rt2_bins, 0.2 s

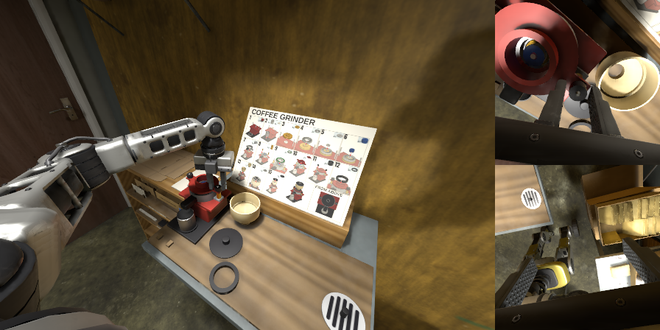R 301 -278 541, 0 0 -100, 0 -100 0, 110. L 473 368 166, 0 0 -100, 40 -92 0, 29. Base. Camera 117 45 549, 72 43 -54, 51 -86 0

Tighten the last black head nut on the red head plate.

0 128 128 128 128 128 128 0 128 128 128 128 128 214 187 128 128 128
